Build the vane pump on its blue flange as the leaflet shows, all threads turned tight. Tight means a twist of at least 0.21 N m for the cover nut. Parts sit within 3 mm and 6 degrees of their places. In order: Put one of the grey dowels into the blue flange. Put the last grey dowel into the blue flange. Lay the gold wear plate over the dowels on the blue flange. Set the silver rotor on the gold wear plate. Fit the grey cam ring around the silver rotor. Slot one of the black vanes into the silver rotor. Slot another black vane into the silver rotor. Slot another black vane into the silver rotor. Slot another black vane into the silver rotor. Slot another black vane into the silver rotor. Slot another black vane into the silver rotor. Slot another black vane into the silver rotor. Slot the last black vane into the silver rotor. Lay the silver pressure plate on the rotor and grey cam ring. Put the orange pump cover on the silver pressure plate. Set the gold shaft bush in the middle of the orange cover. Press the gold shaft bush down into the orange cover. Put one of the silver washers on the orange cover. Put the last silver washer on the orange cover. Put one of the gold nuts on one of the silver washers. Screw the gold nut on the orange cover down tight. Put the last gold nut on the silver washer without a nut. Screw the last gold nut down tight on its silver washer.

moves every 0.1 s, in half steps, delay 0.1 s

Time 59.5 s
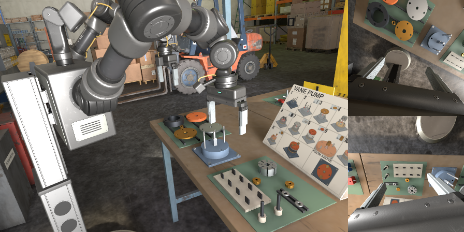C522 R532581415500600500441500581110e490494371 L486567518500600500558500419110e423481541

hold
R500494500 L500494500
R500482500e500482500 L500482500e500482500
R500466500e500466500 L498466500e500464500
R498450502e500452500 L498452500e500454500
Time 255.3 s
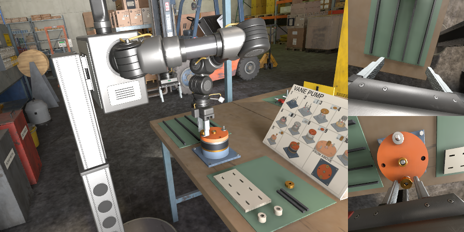C522 R520618484500600500552500414040e559521447 L483612597510597477407500463110e430522647

R500502500500382500500
R500500498500380500500e500502498
R500500500500380500500
R500500500500380500500
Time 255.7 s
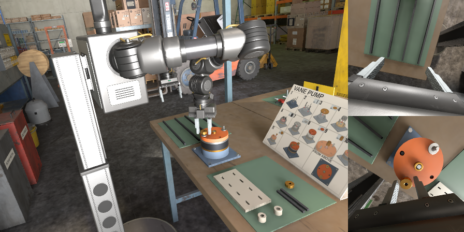C522 R520618484500600500598500480040e559522446 L483612597510597477407500463110e430522647

R498500500500380500500
R500500500500380500500e500504500
R500500500500382500500
R500500500500380500500
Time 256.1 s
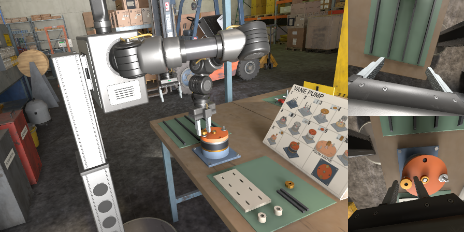C522 R520618484500600500573500568040e559523446 L483612597510597477407500463110e430522647

R498500500500380500500e500504500
R500500500500382500500
R500498500500384500500
R500498500500390500500e500502498
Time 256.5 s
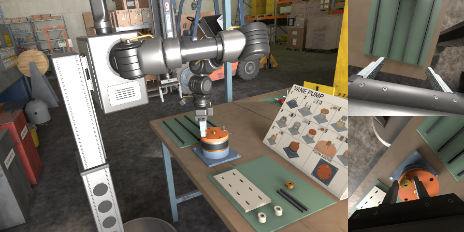C522 R520618484500600500509500600040e559524446 L483612597509597477407500463110e430522647

R500500498500416500500
R500500498500456500500
R500500500500486500500
hold
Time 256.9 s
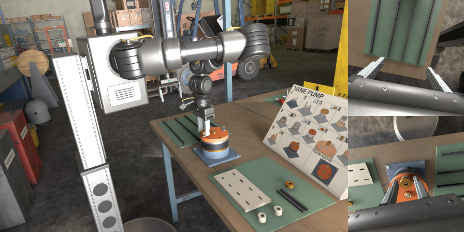C522 R520618484500600500452500588040e559524445 L483612597510597477407500463110e430522647

R500500500500500500460
hold
hold
hold
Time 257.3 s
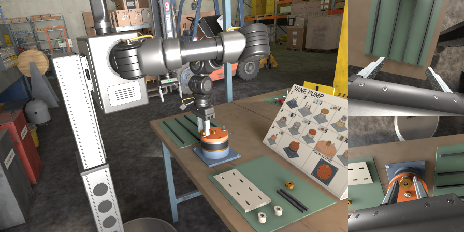C522 R520618484500600500452500588028e559524445 L483612597510597477407500463110e430522647

hold
hold
R498500500500522500500
R498500500500562500500
R498500500500596500500e500492504 Le500502500
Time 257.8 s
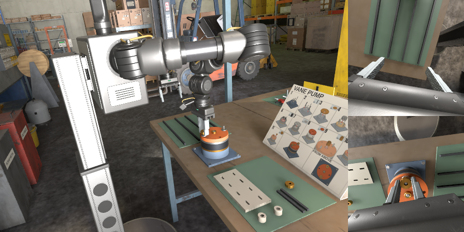C522 R520618484500600500456500590028e559524445 L483612597510597477407500463110e430522647

R498500500500612500500
R498500500500618500500
R498500500500620500500e500498502
R498500500500620500500
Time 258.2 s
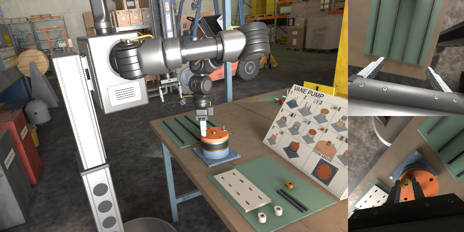C522 R520618484500600500527500596028e559523446 L483612597510597477407500463110e430522647

R498500500500618500500e500490504
R498500500500618500500
R498500500500620500500
R500500500502620500500
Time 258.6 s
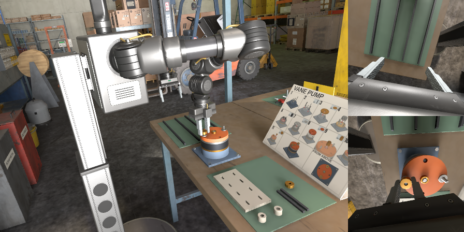C522 R520618484500600500590500544028e559522447 L483612597510597477407500463110e430522647

R500500500502620500500e498494504
R500500500500622500500
R500500500500620500500
R500500500500620500500
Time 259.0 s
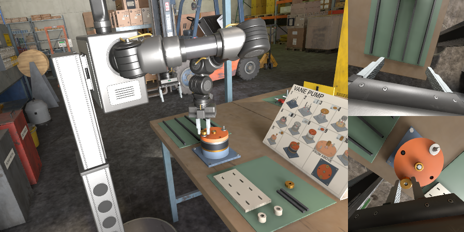C522 R520618484500600500588500453028e559521447 L483612597510597477407500463110e430522647

R500500500500618500500e498494508
R500500500500620500500
R500500500500620500500
R500500500500622500500
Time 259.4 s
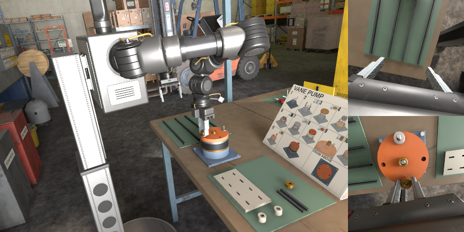C522 R520618484500600500536500407028e559520447 L483612597510597477407500463110e430522647

R500500500500620500500e500490504
R500500500500620500500
R500500500500620500500
R500500500500622500500
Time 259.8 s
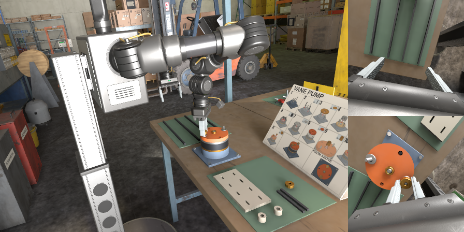C522 R520618484500600500455500411028e559519448 L483612597510597477407500463110e430522647

R500500500500618500500e498494508
R500500500500620500500
R500500500500620500500
R500500500500618500500
